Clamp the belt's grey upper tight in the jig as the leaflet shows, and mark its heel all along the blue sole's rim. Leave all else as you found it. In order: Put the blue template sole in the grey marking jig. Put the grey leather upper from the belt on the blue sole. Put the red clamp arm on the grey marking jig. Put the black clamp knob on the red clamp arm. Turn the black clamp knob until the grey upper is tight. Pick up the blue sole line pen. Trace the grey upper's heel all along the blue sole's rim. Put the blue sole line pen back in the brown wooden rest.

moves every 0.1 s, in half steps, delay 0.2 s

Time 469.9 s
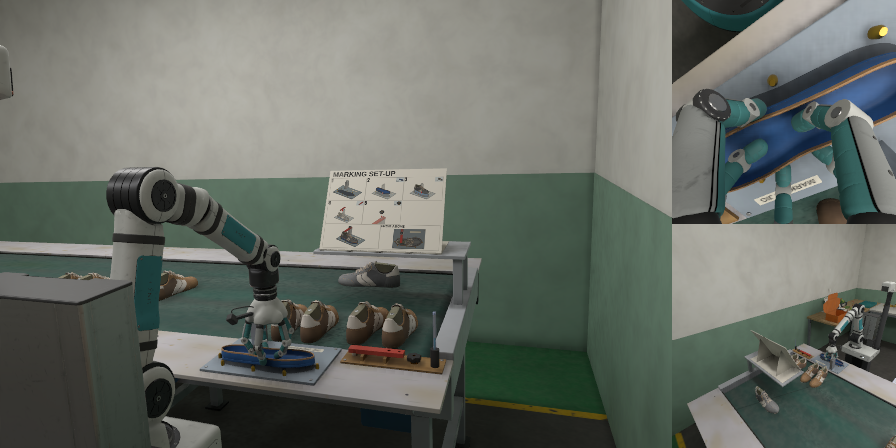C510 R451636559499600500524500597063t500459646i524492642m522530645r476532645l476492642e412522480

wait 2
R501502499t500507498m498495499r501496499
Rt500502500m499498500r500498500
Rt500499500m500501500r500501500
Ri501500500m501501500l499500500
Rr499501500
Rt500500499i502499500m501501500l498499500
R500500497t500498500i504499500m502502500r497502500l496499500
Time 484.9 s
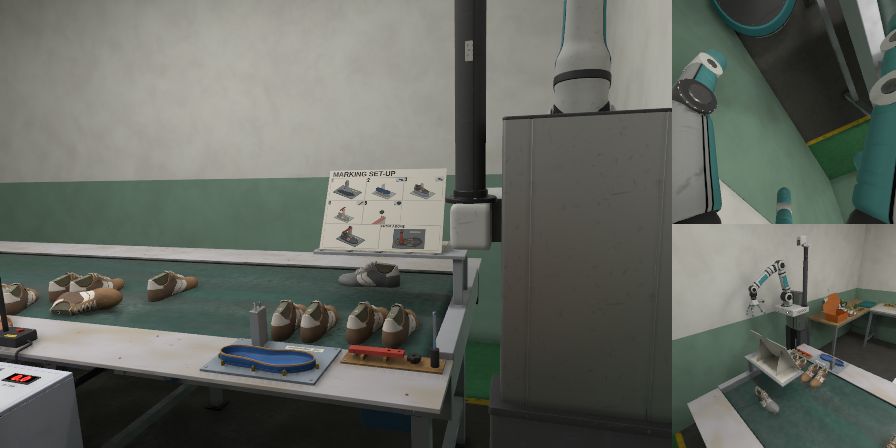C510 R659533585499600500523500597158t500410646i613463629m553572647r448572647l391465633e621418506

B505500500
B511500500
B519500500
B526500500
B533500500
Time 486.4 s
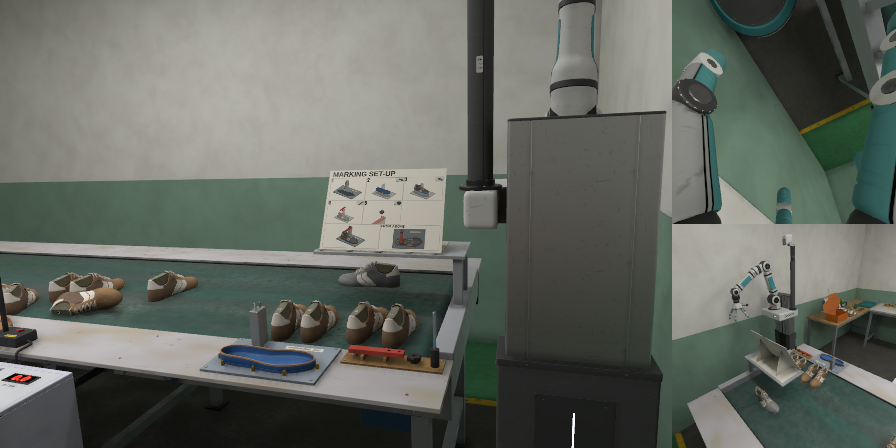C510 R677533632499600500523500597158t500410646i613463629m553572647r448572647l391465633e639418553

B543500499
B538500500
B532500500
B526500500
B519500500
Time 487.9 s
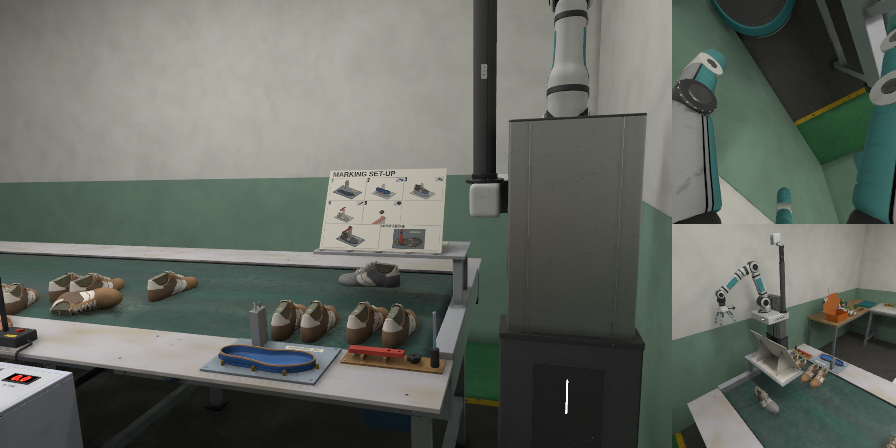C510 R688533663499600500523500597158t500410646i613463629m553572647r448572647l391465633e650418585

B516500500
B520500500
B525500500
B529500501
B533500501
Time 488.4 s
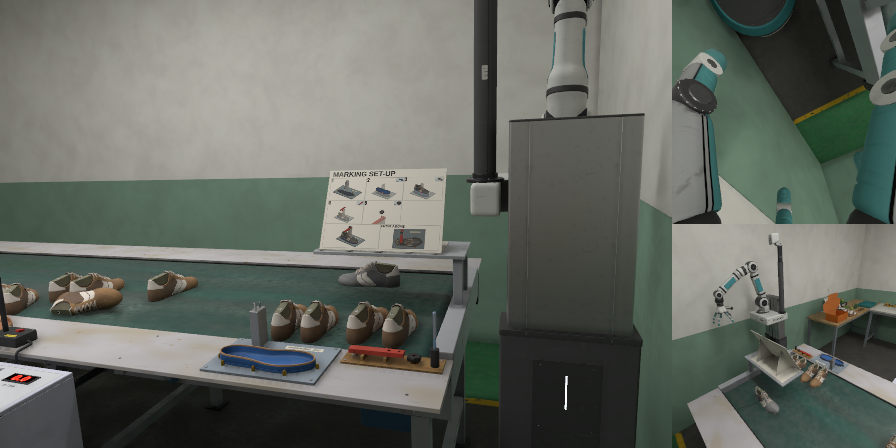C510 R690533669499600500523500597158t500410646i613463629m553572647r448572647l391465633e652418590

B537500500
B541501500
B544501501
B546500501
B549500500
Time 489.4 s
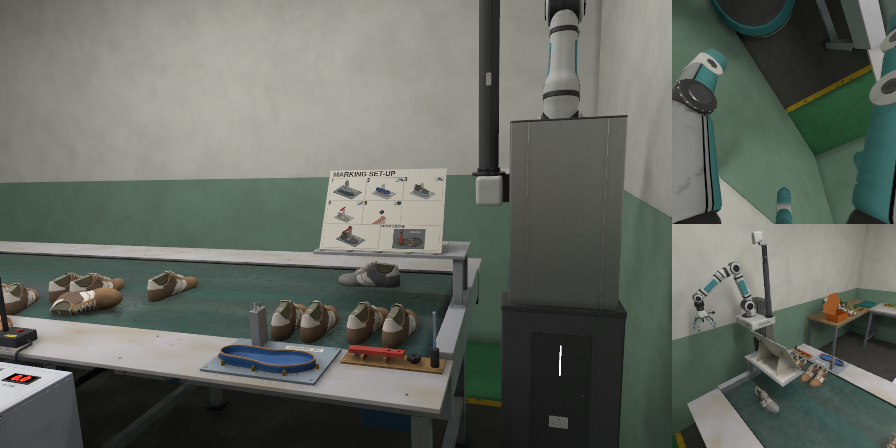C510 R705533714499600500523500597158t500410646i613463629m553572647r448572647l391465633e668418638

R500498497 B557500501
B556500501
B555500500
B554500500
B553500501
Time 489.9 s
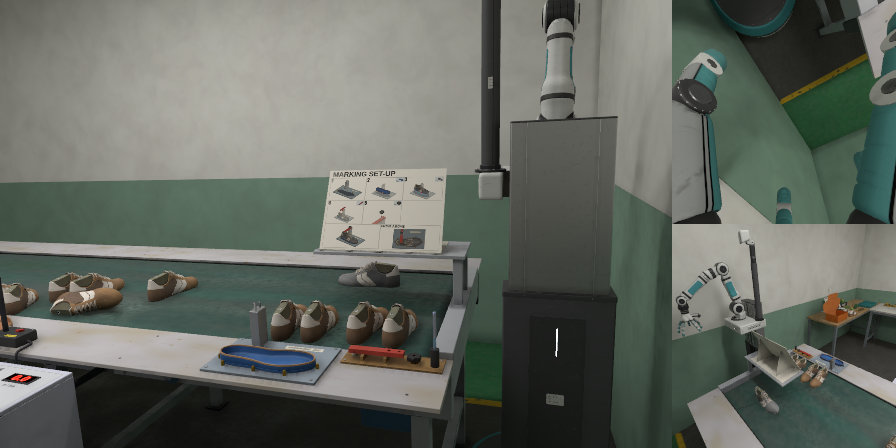C510 R714533743499600500523500597158t500410646i613463629m553572647r448572647l391465633e678418666

B552501501
B549501500
B546500500
B543500501
B541500501
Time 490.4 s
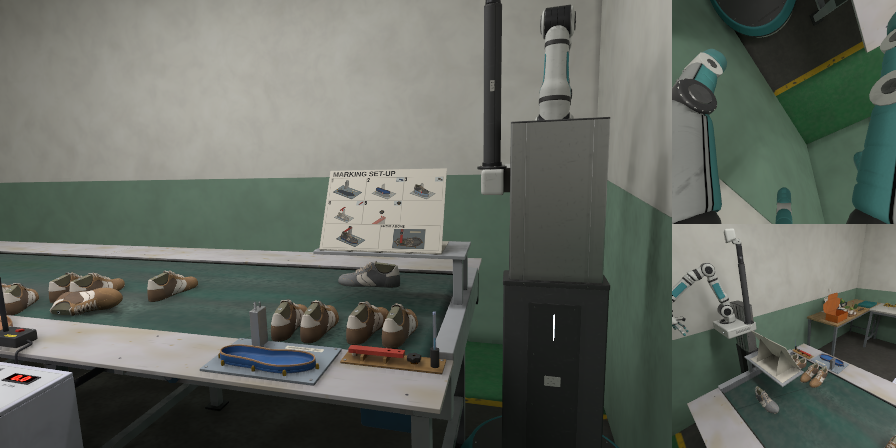C510 R722533766499600500523500597158t500410646i613463629m553572647r448572647l391465633e685418687

B537500500
B533500500
B528500500
B524500500
B520500500
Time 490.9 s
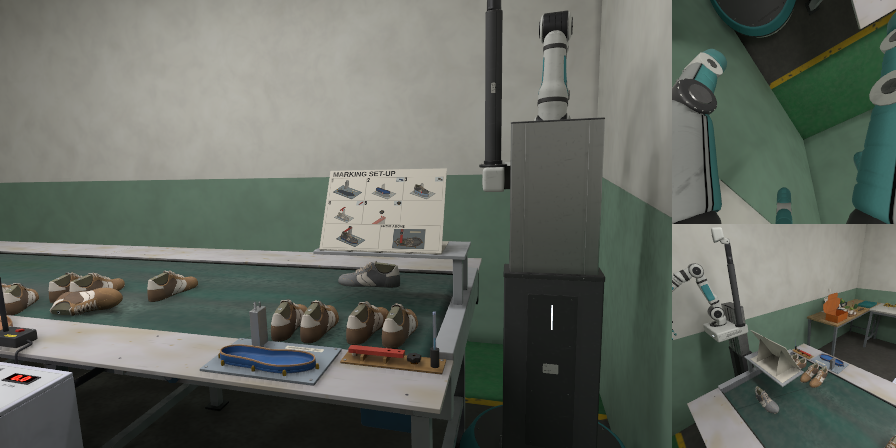C510 R729533788499600500523500597158t500410646i613463629m553572647r448572647l391465633e692418709

B516501501
B511500500
B506500500
hold
hold
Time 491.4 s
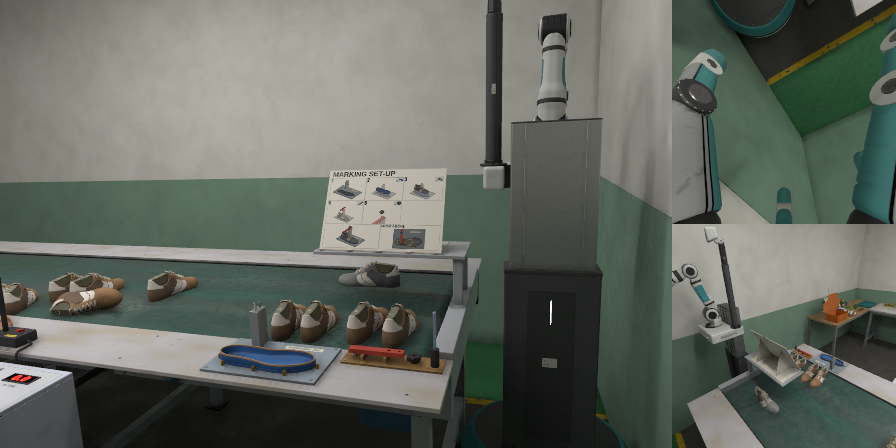C510 R732533796499600500523500597158t500410646i613463629m553572647r448572647l391465633e695418716

hold
hold
hold
R476500492500490500500t500504500m498498500r502498500
R447502483500478500500t500508500m496495500r504495500
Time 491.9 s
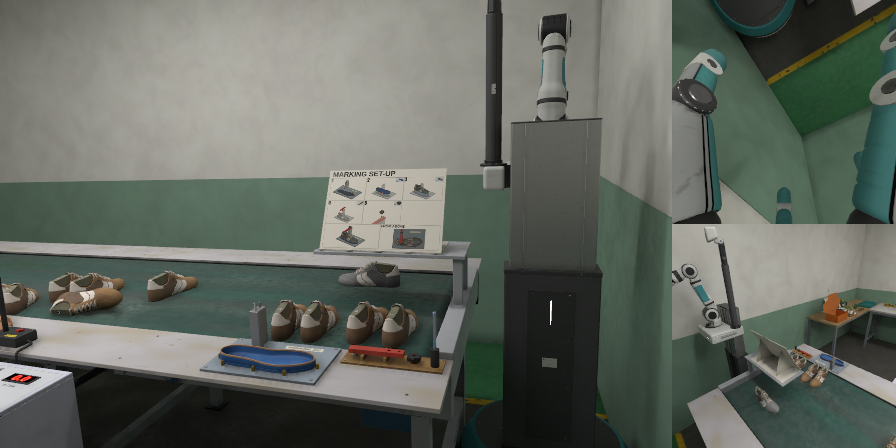C510 R732533796499600500522500597158t500410646i613463629m553572647r448572647l391465633e695418717

R412510477500464500500t500510500m494493500r505493500
R388518472500454500500t500511500m494492499r506492499
R376524470500448500500t500509500m494491499r506491499
R371528468501446501500t500507500m494491500r506491500
R371532468501446501500t500505500m494491500r506491500
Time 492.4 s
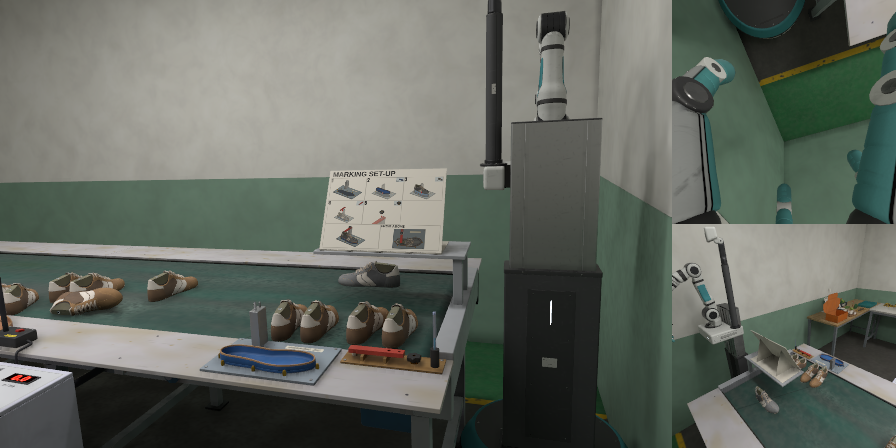C510 R712536791500600500494500600140t500423647i613463629m546564647r454563647l391465633e689416709

R371532468500446503500t500505500m493491500r506491500
R373532469500446503500t500506500m493491500r507491500
R373534469500446503500t500507500m493491500r507491500
R374536468500446503500t500508500m494491500r506492500
R373538469500446503500t500508500m497496500r503496500
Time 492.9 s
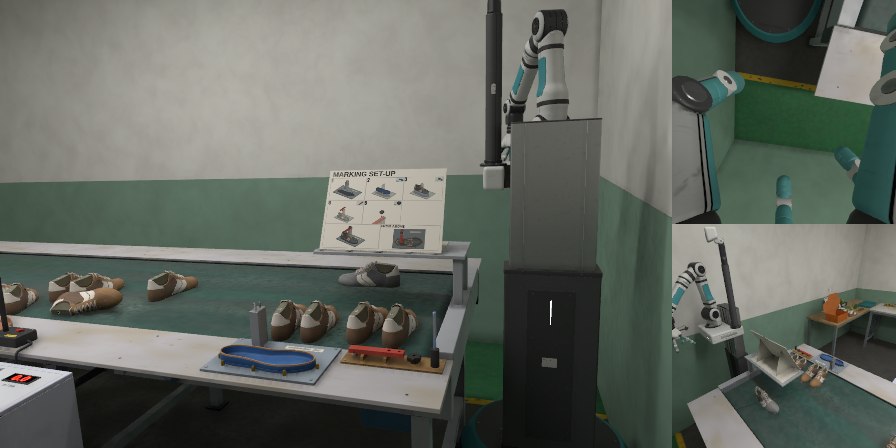C510 R681543784501600500451500587115t500431647i613463629m537552646r462551646l391465633e686416706

R373538469500446503500t500508500m497496500r502496500
R373538469500446503500t500508500
R374540468500444503500t500499500i499500501m497497500r503496500
R374540471500444503500t500503499i496501504m496495499r504495499l498499498
R374542471500446503500t500502500i499500500m501500500r501500500l496499496
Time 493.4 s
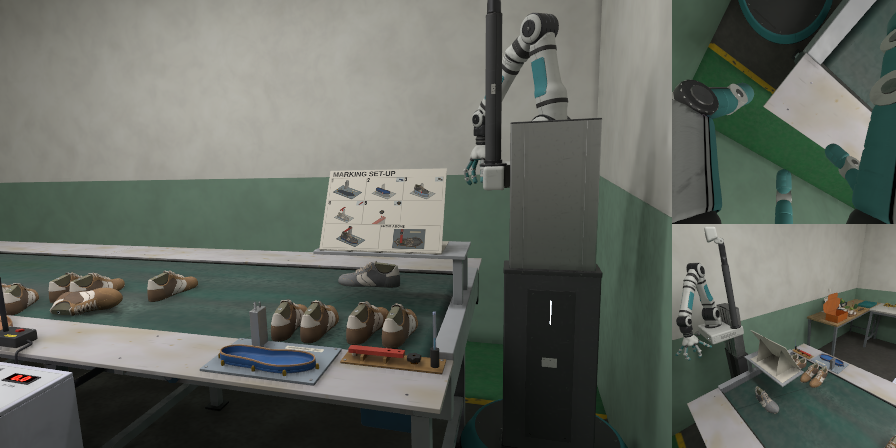C510 R647554776501600500415501553094t500443647i613463629m532544647r468544647l391465633e679417714

R374542471500446503500t500504500m500499500r501499500l496499497
R376544470500446503500m502502501r498503501l497499498
R376546470500446503500t500501500i504499496l496499496
R376548470500446503500i504499496l498499498
R375548472500446503500m500501500
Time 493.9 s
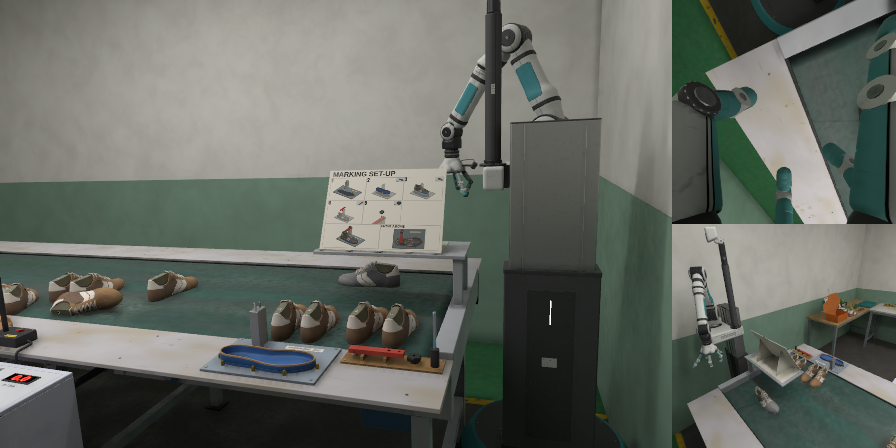C510 R613565769501600501400501506088t500446646i609465633m530541646r470541646l389464631e660423724

R375550472499446501500
R377552471499446501500
R380554471500446503500
R381556473500446503500
R381560473500446503500
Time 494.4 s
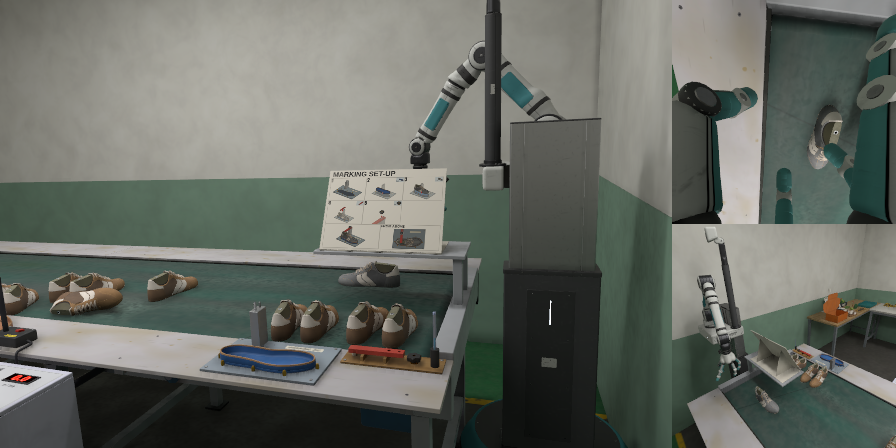C510 R580578761501600500410501457091t500447646i609465632m531543647r469543647l387463629e636437728

R382566474500446503500
R387572476500446503500
R392576476500446503500
R405584478500448503500
R422588482500450503500
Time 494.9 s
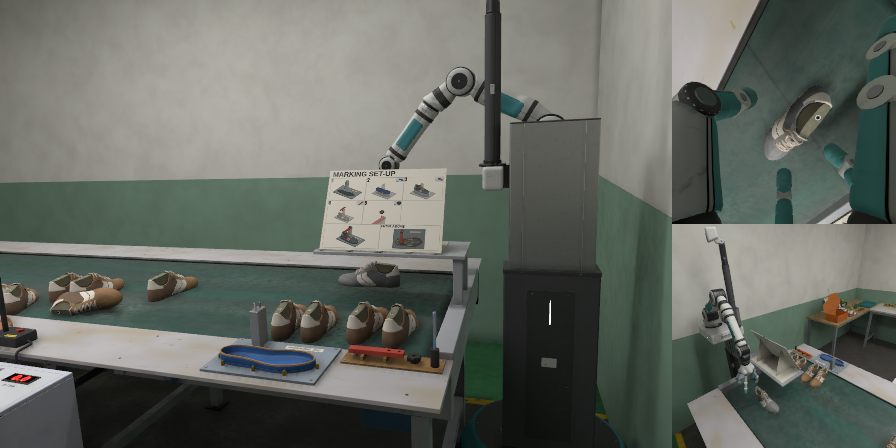C510 R549595754501600500441500419091t500447646i609465633m531543647r469543647l387463629e615460727

R450578489500462503500
R475558496500474503500
R493530501
R501508501500496503500
hold
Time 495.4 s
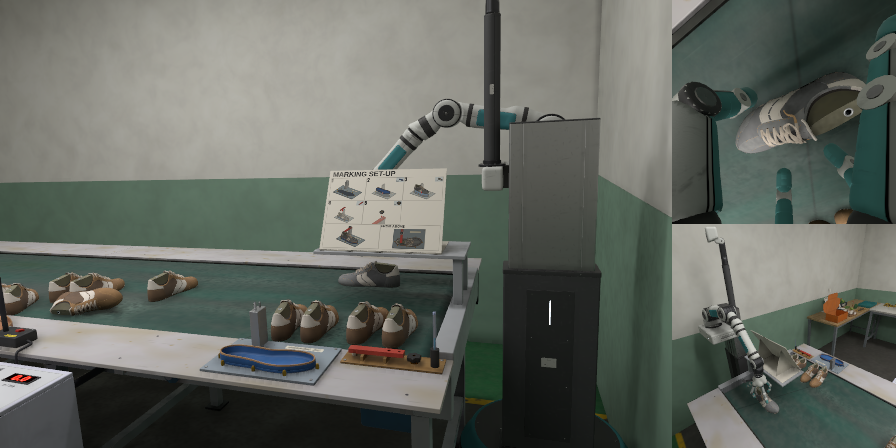C510 R531615750501600500476500403091t500447646i609465633m531543647r469543647l387463629e604485726

R503498500
hold
hold
R501498501
hold
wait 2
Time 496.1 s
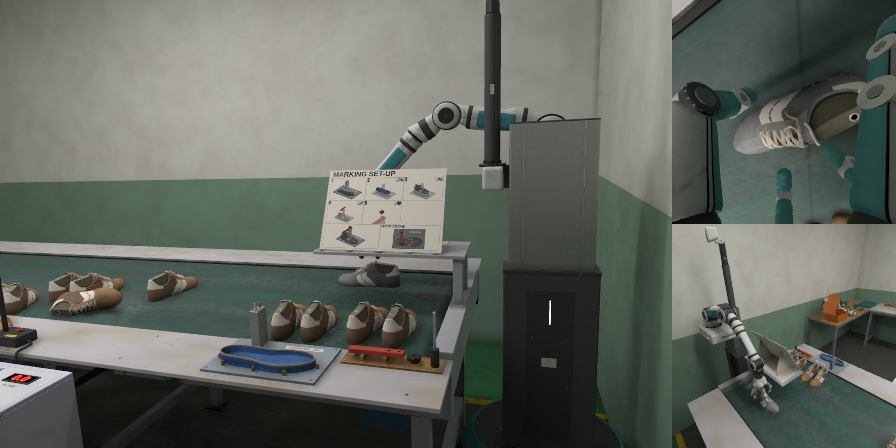C510 R530617750500600500478500402091t500447646i609465633m531543647r469543647l387463629e604486726

R503520494500508500500
R504542486501516499500
R497560473501516499500
R490564466501512501500
R495578464501506501500
R491560473
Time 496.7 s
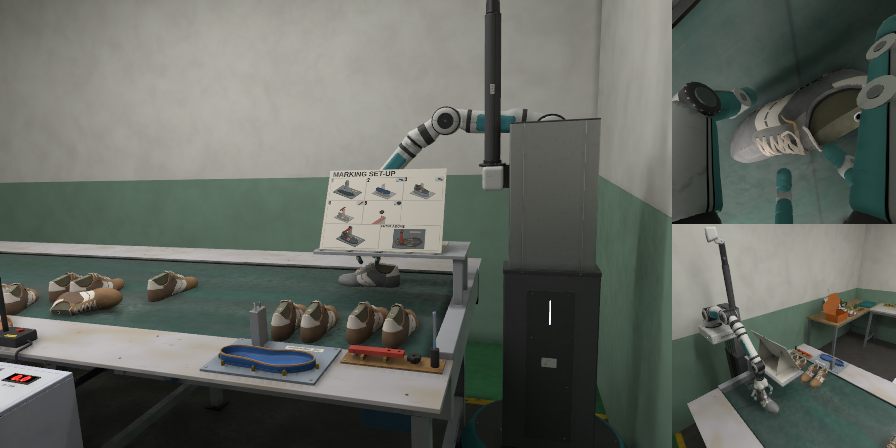C510 R530623747500600500470500405090t500447646i609465633m531542646r469543647l387463629e602492725

R497544484
R502528493
R501514499i502499498
Ri503500498
hold
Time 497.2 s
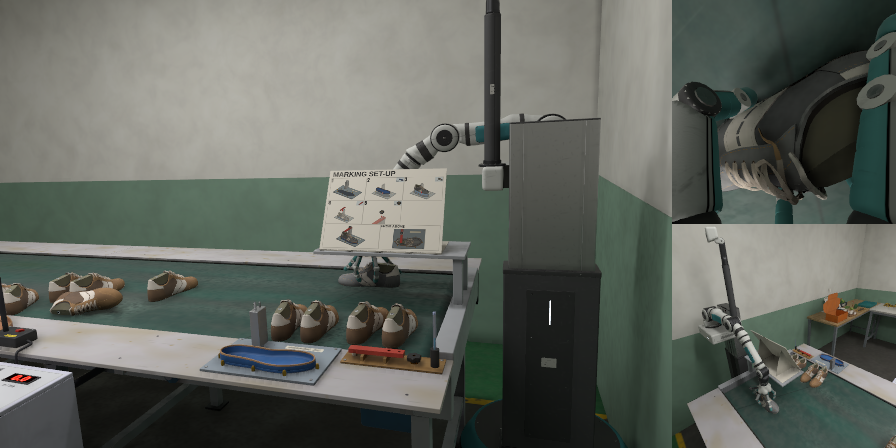C510 R528639741500600500468500405091t500447646i610464632m531543647r469543647l387463629e601507722

Rt500502500i503500497m499498500r501498500
Rt500505500m497496500r503495500
Rt500508500m495493500r505493500
Rt500510500m494491500r507491500
Rt500511500m493490500r507491500
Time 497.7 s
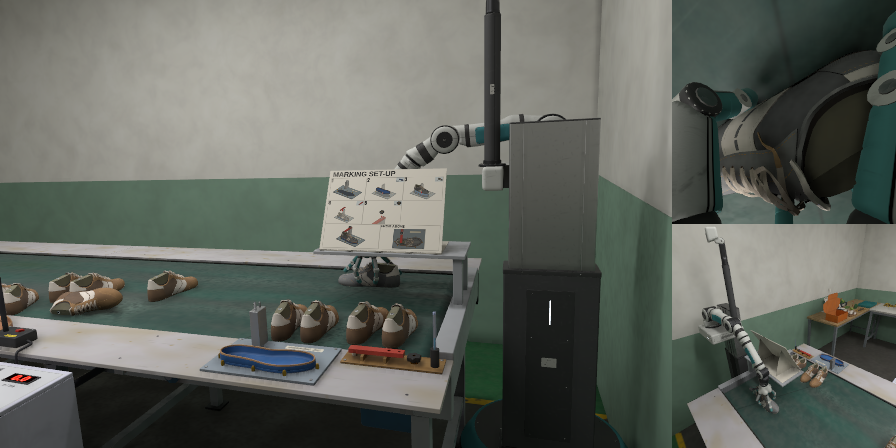C510 R528640741500600500468500405088t500448646i612463630m530542647r470542647l387463629e601507722

Rt500512500m493490500r500500499
Rt500499500m493490500
Rt500513495i497501503m494492496r509487495l502501501
Rt500526488i495501504m488482490r517475490l504502504
Rt500537481i494502505m483475484r520471486l507502506
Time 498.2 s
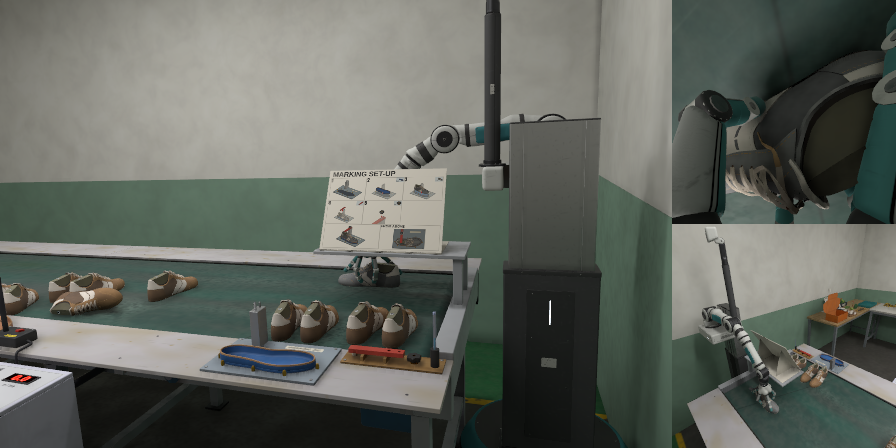C510 R528639741500600500468500405070t500457647i613464629m522532648r473538647l387463629e601507722

Ri494502505m485476486r516473488l507502505
Rt500536482i494502505m488476488r511473489l507502505
Ri494502505m489475488r506475490l506502505
Ri494502504m490475488r505475490l506502504
Rt500531483i494502504r505475490l506502504
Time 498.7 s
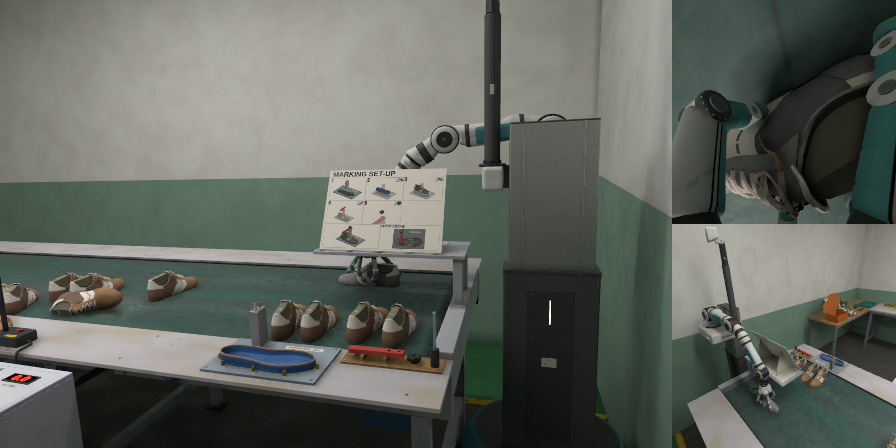C510 R528640741500600500468500405054t500463645i606466635m517528644r485531644l397466637e601507722

Ri494502504m491475487r504474490
Ri493502504l504501502
Rt500531483i493502504m492475488r503474490l504502502
Ri493502504l504502502
R504492502i494502503m493474488r502474490l505502503
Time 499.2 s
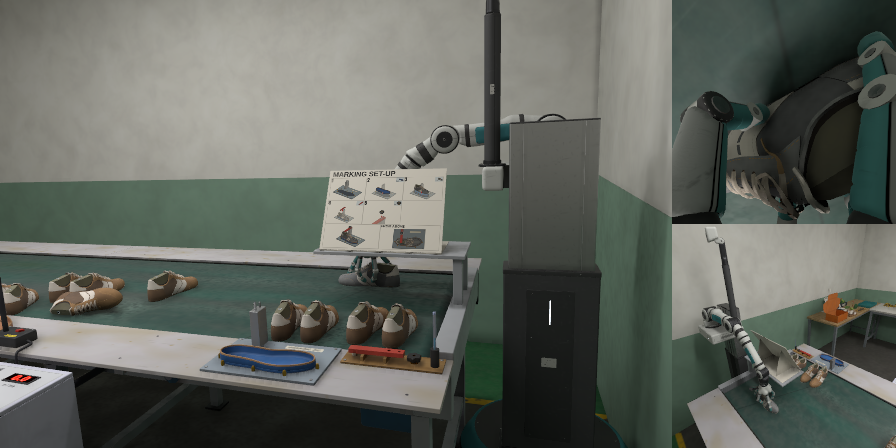C510 R528640741500600500468500405052t500464645i596469642m517527644r485530644l403468641e601507722

R505468509
R509440519
R521408535
R539390546t500532482m495474488r502474490
R557384551
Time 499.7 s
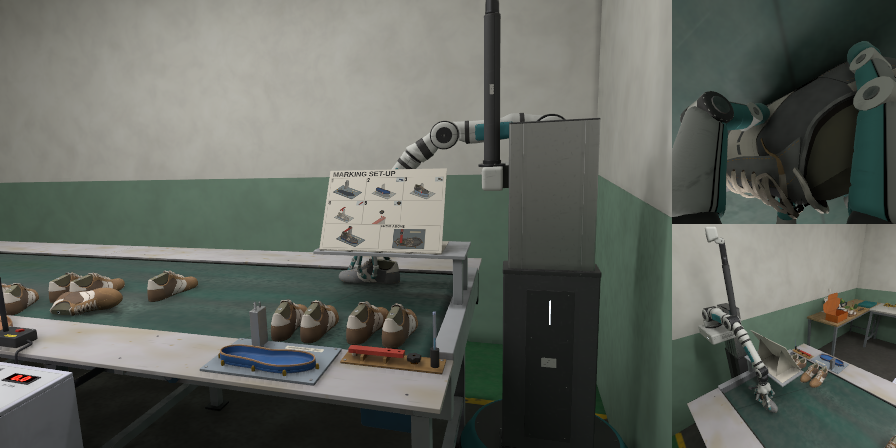C510 R529632744500600500468500405052t500464645i591470644m517527645r484529645l404468642e602496724

R574392546m496474488r501474490
R594408542
R607422538500502497500t500533482r500474490
R619438533500506497500
R622448530499512499500t500533481m497473488r499474490
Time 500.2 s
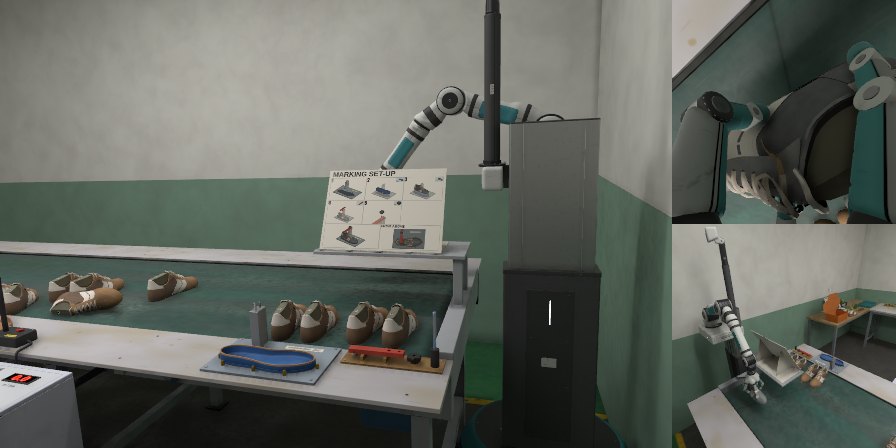C510 R545608755499600500468500405051t500464645i591470644m517527645r484529645l404468642e610470729

R627456528499524499500
R627458528500540497500m498473488r498474491
R629462524500554497500
R631466522500562500500t500534481r497474491
R631470522500566500500
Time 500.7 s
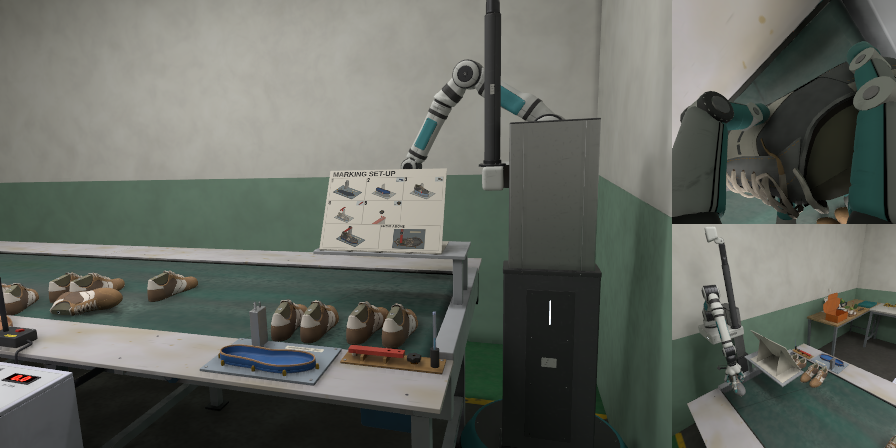C510 R577596763499600500451500413051t500464645i590470644m518526645r483529645l404468642e627448734

R631470522500566497500
R632472521500566497500m499473488r496474491
R632476518499566499500
R632478518499566499500
R632478518500566497500m500472488r495474491
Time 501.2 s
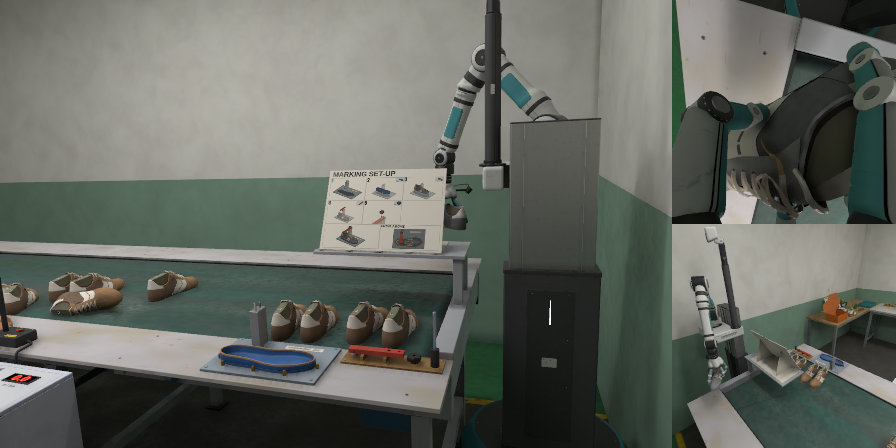C510 R615588770499600500408499461052t500464645i590470644m518526645r483529645l405468642e650433738

R634480517500566497500
R632480515500566497500
R634482514499566499500m501472488r494474491
R634484514500566500500
R635486513501566499500
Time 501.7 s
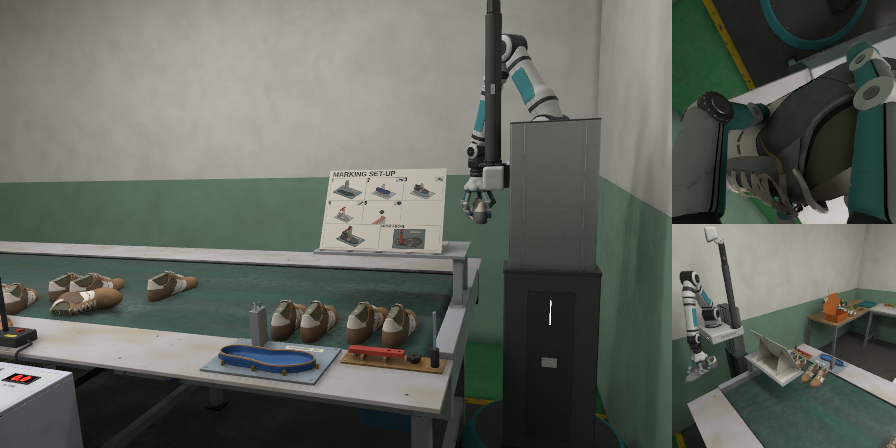C510 R650584775499600500402499521052t500464645i590470644m518526645r483529645l405467642e670427739

R634486511500566497500t501533481m502472488r492474491
R634488508500566497500
R636490504500566497500
R633494498499566499500
R625496492499562499500
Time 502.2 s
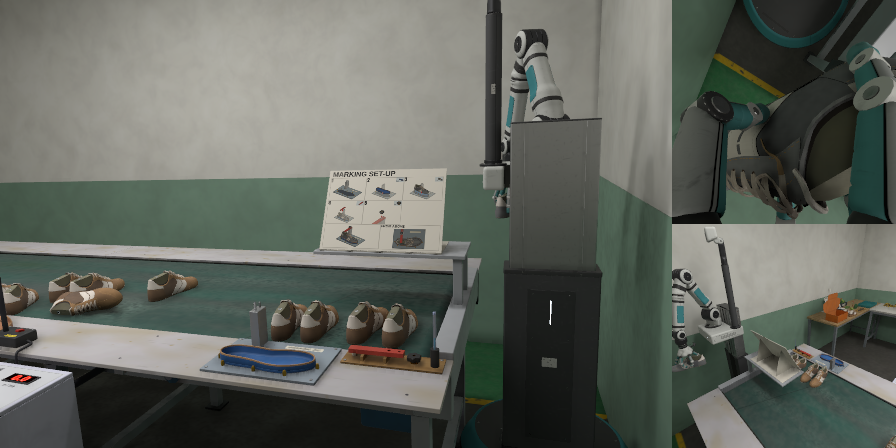C510 R682581778499600500427499569052t500464645i590470644m518526645r482529645l405467642e685425738

R600500485500548497500
R569502484500534497500t501533481r491474491
R535500488500518497500
hold
R501496499499500499500
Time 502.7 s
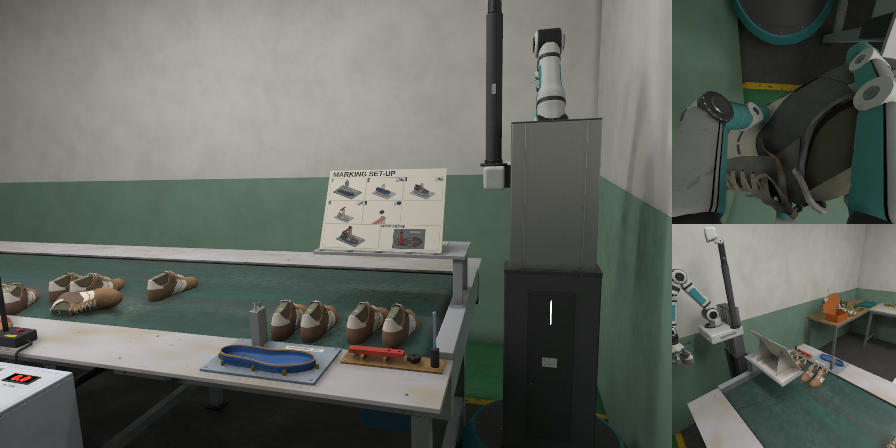C510 R711582775499600501470499595052t500464645i590470644m518526645r482529645l405467642e699425737

hold
Rt501533481m503472488r490473490
hold
B496500500
B489500500
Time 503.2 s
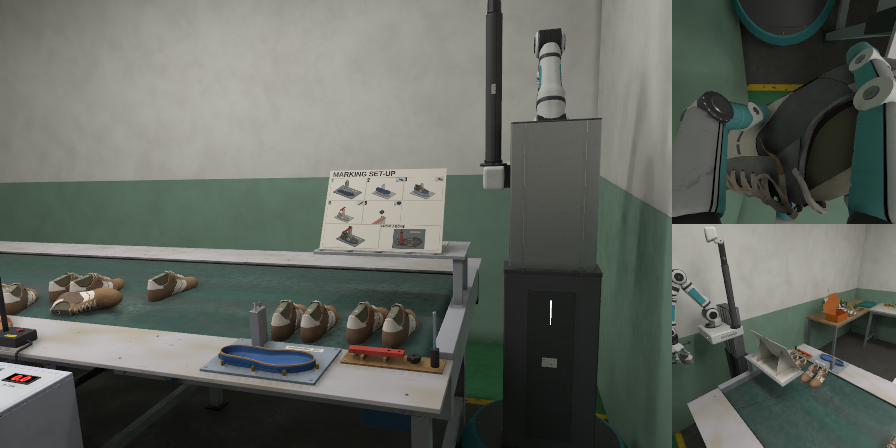C510 R711582775500600500471500596052t500464645i590470644m518526645r482529645l405467642e699426738

B481500500
B473500500
B465500500
B458500500
B452500500
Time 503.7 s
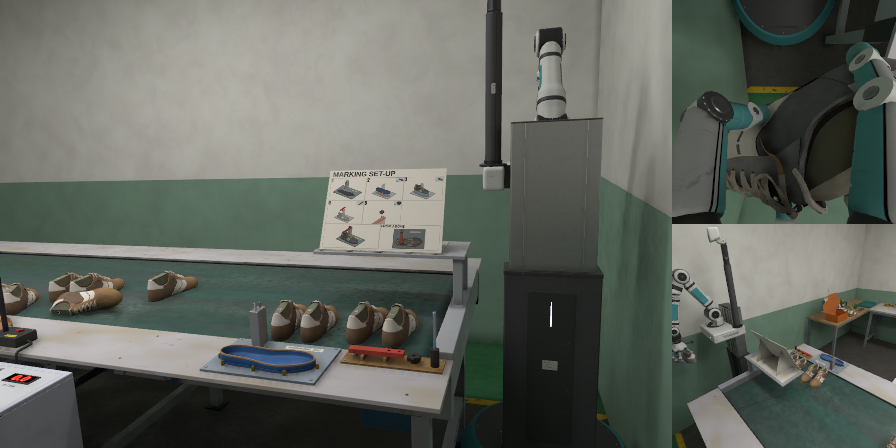C510 R709582769500600500470500596052t500464645i590470644m518526645r482529645l405467642e697425731

B446500499
B441500499
B436500500
B432500500
B430500500
